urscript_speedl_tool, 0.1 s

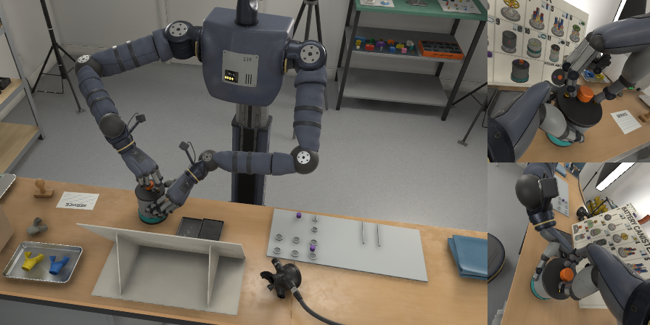R -273 970 993, -1 100 0, 85 1 -53, 34, tips 15 22 124, 23 71 125, 7 72 125, -10 40 66, -21 39 60. L -266 1037 990, -83 55 8, 9 0 100, 87, tips 15 3 125, 21 -102 125, 4 -96 125, -12 -95 121, -28 -96 107. Base. Camera 1112, 2 66 75, 100 -3 0

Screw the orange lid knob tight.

speedl(in_tool([0.001, -0.001, 0.003, -0.02, -0.03, -1.93]), a=5) # right
rq_move(164) # right
set_thumb([0.000, 0.000, 0.000]) # right
set_index([0.000, 0.000, 0.000]) # right
set_middle([0.000, 0.000, 0.000]) # right
set_ring([0.000, 0.000, 0.000]) # right
set_little([0.000, 0.000, 0.000]) # right
speedl(in_tool([0.000, 0.000, 0.000, 0.00, 0.00, 0.00]), a=5) # left
rq_move(63) # left
set_thumb([0.000, 0.000, 0.000]) # left
set_index([0.000, 0.000, 0.000]) # left
set_middle([0.000, 0.000, 0.000]) # left
set_ring([0.000, 0.000, 0.000]) # left
set_little([0.000, 0.000, 0.000]) # left
set_base([0.000, 0.000, 0.00])
